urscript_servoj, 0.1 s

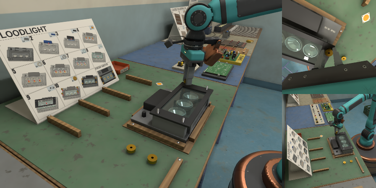R joints -38 -5 112 0 73 163, 480 326 94, 0 0 -100, 82 -57 0, 24. Camera 86 911 388, 66 -59 -47, -65 -76 4
servoj([-0.6607, -0.0911, 1.9587, -0.0014, 1.2712, 2.8364])
rq_move(199)

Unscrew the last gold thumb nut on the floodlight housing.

servoj([-0.6611, -0.0900, 1.9583, -0.0014, 1.2718, 2.5577])
rq_move(255)
